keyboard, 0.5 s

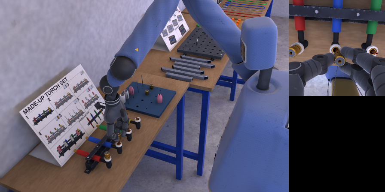R -158 889 971, 2 100 3, 45 -4 89, 8, tips 0 -15 177, 15 16 178, -15 15 178. Base. Camera 998, -3 58 81, 100 5 0

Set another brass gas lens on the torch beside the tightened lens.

> a2 f9 s2 x8
